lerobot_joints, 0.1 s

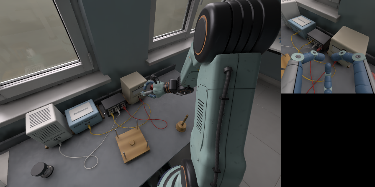R joints 41 18 130 93 59 -36, 431 -129 205, 71 44 -54, 30 -89 -33, 20, tips 0 -18 133, 16 9 133, -16 9 132. Torso joints 212. Base. Camera 41 165 720, 56 -39 -74, -57 -82 0
{"j1.pos": 40.8, "j2.pos": 17.7, "j3.pos": 129.5, "j4.pos": 93.0, "j5.pos": 59.2, "j6.pos": -36.2, "grip.pos": 14, "thumb_x.pos": 0.0, "thumb_y.pos": -17.9, "thumb_z.pos": 132.8, "index_x.pos": 15.6, "index_y.pos": 9.1, "index_z.pos": 133.2, "middle_x.pos": -15.9, "middle_y.pos": 8.9, "middle_z.pos": 132.5, "t1.pos": 212.5, "forward.pos": 0.0, "left.pos": 0.0, "turn_left.pos": 0.0}

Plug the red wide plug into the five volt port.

{"done": true}
